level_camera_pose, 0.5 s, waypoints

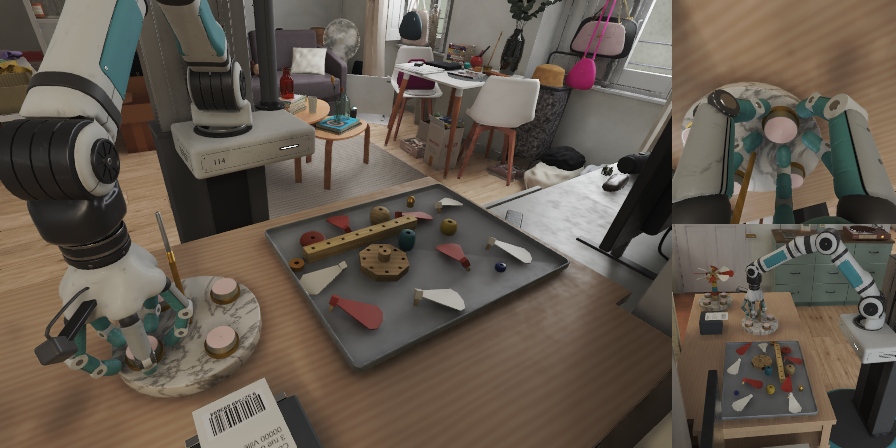R -239 387 292, 0 100 0, -63 0 78, 50, tips 0 -37 146, 33 -11 146, 18 25 146, -19 25 146, -33 -11 146. Base. Camera 431, 2 56 83, 100 -3 0
R440597323500600500437500578050t500500500i500500500m500500500r500500500l500500500 B500500500

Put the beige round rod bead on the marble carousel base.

R443586319500600500437500578056t500501501i502499500m503504500r497503500l499500500
